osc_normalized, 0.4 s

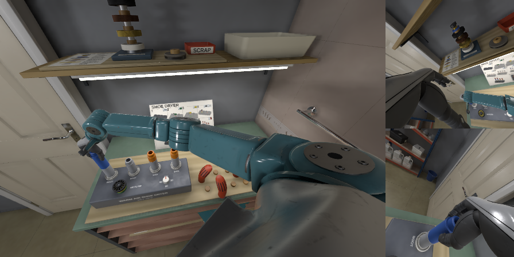R 618 19 233, 1 3 -100, 86 50 2, 29, tips 14 22 124, 20 66 125, 4 66 125. L 399 -79 732, 0 0 -100, -100 0 0, 96, tips 15 12 123, 21 -106 124, 4 -106 125. Base. Camera 87 -57 678, 57 -51 -64, -67 -74 0

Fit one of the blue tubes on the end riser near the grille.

[0.000, 0.001, 0.091, 0.000, 0.000, 0.000, 0.67, -0.019, -0.195, 0.061, 0.003, 0.126, 0.043, -0.005, 0.056, 0.020, 0.000, 0.000, 0.000, 0.000, 0.000, 0.000, -1.00, 0.000, 0.000, 0.000, 0.000, 0.000, 0.000, 0.000, 0.000, 0.000, 0.000, 0.000, 0.000]
